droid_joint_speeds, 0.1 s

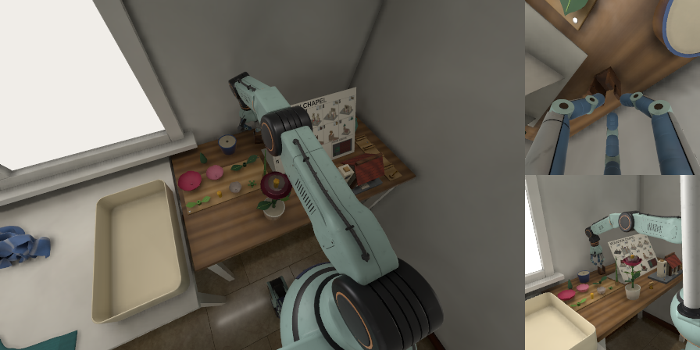R joints -5 69 33 -14 64 -8, 720 10 96, 14 -20 -97, 94 33 7, 27, tips 0 -22 146, 18 11 146, -19 11 146. Torso joints 286. Base. Camera 38 189 763, 52 -17 -84, -31 -95 0

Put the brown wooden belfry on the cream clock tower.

[0.00, 0.21, -0.15, -0.02, -0.04, 0.11, 0.81, 0.000, 0.000, 0.000, 0.000, 0.000, 0.000, 0.000, 0.000, 0.000, 0.000, 0.000, 0.000, 0.00]
